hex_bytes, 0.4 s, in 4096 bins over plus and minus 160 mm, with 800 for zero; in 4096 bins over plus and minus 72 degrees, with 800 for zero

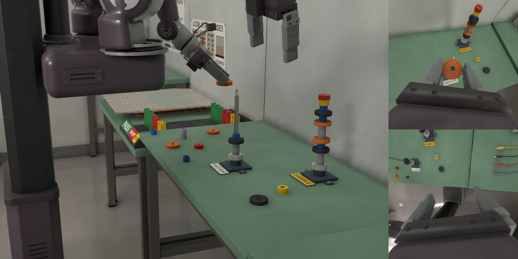R 155 105 964, 13 95 30, 51 19 -84, 94. L 89 253 1472, 74 68 -5, -7 1 -100, 48. Base. Camera 543, 0 27 96, 100 1 0

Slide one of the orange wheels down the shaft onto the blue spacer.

8018008018008008000008E580098380D7FE7F4976800800800
